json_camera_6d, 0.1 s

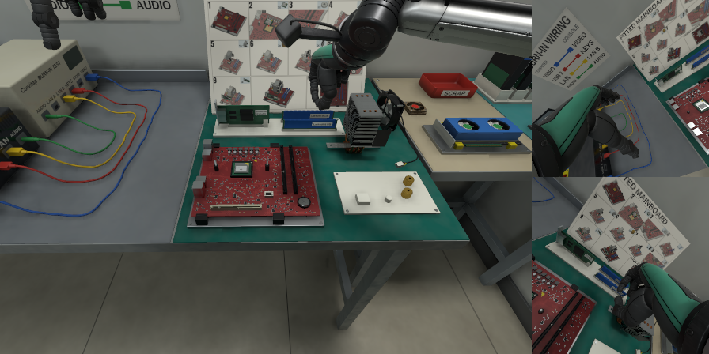R 102 -145 511, -1 63 78, -10 -78 62, 1, tips 17 35 110, 19 59 117, 6 42 74, -10 42 58, -21 41 53. L -244 -199 336, 0 70 72, 2 72 -70, 96, tips 15 12 123, 21 -106 124, 4 -106 125, -12 -107 122, -28 -104 102. Base. Camera 402, 1 -70 -72
{"right": {"position": [0.102, -0.145, 0.511], "rotation": [-0.995, 0.070, -0.070, -0.099, -0.776, 0.623], "gripper": 0.001, "thumb": [0.017, 0.035, 0.110], "index": [0.019, 0.059, 0.117], "middle": [0.006, 0.042, 0.074], "ring": [-0.010, 0.042, 0.058], "little": [-0.021, 0.041, 0.053]}, "left": {"position": [-0.244, -0.199, 0.336], "rotation": [1.000, -0.012, 0.019, 0.022, 0.717, -0.696], "gripper": 0.096, "thumb": [0.015, 0.012, 0.123], "index": [0.021, -0.106, 0.124], "middle": [0.004, -0.106, 0.125], "ring": [-0.012, -0.107, 0.122], "little": [-0.028, -0.104, 0.102]}, "base": [0.000, 0.000, 0.000]}

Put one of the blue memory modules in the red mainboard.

{"right": {"position": [0.102, -0.145, 0.511], "rotation": [-0.995, 0.070, -0.070, -0.098, -0.776, 0.623], "gripper": 0.080, "thumb": [0.014, -0.008, 0.124], "index": [0.023, 0.103, 0.125], "middle": [0.006, 0.088, 0.124], "ring": [-0.010, 0.042, 0.063], "little": [-0.021, 0.039, 0.056]}, "left": {"position": [-0.244, -0.198, 0.336], "rotation": [1.000, -0.012, 0.019, 0.022, 0.718, -0.696], "gripper": 0.096, "thumb": [0.015, 0.012, 0.123], "index": [0.021, -0.106, 0.124], "middle": [0.004, -0.106, 0.125], "ring": [-0.013, -0.107, 0.122], "little": [-0.028, -0.104, 0.102]}, "base": [0.000, 0.000, 0.000]}
